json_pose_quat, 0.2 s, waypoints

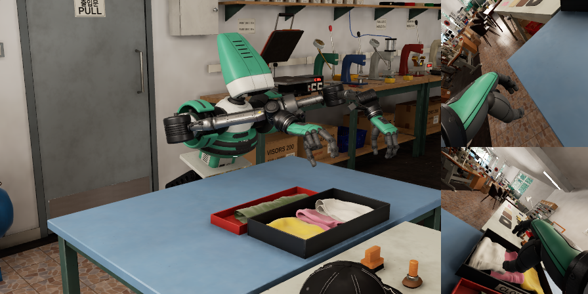R 759 -237 163, 51 1 -86, 86 1 51, 70, tips 15 5 124, 24 89 125, 6 89 125, -10 40 66, -21 39 59. L 682 219 84, 0 -1 -100, -99 12 0, 42, tips 15 -18 124, 24 -75 126, 6 -76 126, -10 -40 66, -21 -39 60. Base. Camera 1668 -1438 555, -73 64 -23, 66 75 -1
{"right": {"position": [0.759, -0.237, 0.163], "rotation": [0.183, 0.679, 0.685, 0.188], "gripper": 0.070, "thumb": [0.015, 0.005, 0.124], "index": [0.024, 0.089, 0.125], "middle": [0.006, 0.089, 0.125], "ring": [-0.010, 0.040, 0.066], "little": [-0.021, 0.039, 0.059]}, "left": {"position": [0.682, 0.219, 0.084], "rotation": [0.006, 0.663, -0.748, 0.005], "gripper": 0.042, "thumb": [0.015, -0.018, 0.124], "index": [0.024, -0.075, 0.126], "middle": [0.006, -0.076, 0.126], "ring": [-0.010, -0.040, 0.066], "little": [-0.021, -0.039, 0.060]}, "base": [0.000, 0.000, 0.000]}

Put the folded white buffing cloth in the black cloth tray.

{"right": {"position": [0.737, -0.232, 0.179], "rotation": [0.211, 0.671, 0.677, 0.218], "thumb": [0.015, 0.004, 0.124], "index": [0.023, 0.090, 0.125], "middle": [0.006, 0.090, 0.125], "ring": [-0.010, 0.041, 0.066]}, "left": {"position": [0.682, 0.219, 0.085]}}
